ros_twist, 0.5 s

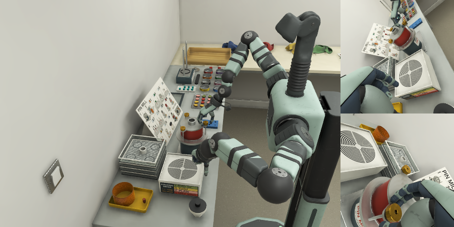R 410 -227 211, -1 -1 -100, 95 32 -1, 35, tips 13 15 104, 20 63 105, 6 64 106, -9 34 55. L 388 197 294, 0 0 -100, -49 87 0, 41, tips 13 -2 104, 12 -76 106, 5 -37 63, -8 -34 56. Base. Camera 303 1048 1118, 19 -81 -55, -98 -20 -5

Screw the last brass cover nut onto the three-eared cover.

right_twist: {linear: {x: 0.000, y: -0.007, z: 0.001}, angular: {x: 0.02, y: 0.00, z: 2.01}}
right_gripper: {position: 0.035}
right_thumb: {thumb_x: 0.000, thumb_y: 0.000, thumb_z: 0.000}
right_index: {index_x: 0.000, index_y: 0.000, index_z: 0.000}
right_middle: {middle_x: 0.000, middle_y: 0.000, middle_z: 0.000}
right_ring: {ring_x: 0.000, ring_y: 0.000, ring_z: 0.000}
left_twist: {linear: {x: 0.000, y: -0.001, z: 0.000}, angular: {x: 0.00, y: 0.00, z: 0.00}}
left_gripper: {position: 0.041}
left_thumb: {thumb_x: 0.000, thumb_y: 0.000, thumb_z: 0.000}
left_index: {index_x: 0.000, index_y: 0.000, index_z: 0.000}
left_middle: {middle_x: 0.000, middle_y: 0.000, middle_z: 0.000}
left_ring: {ring_x: 0.000, ring_y: 0.000, ring_z: 0.000}
cmd_vel: {linear: {x: 0.000, y: 0.000}, angular: {z: 0.000}}
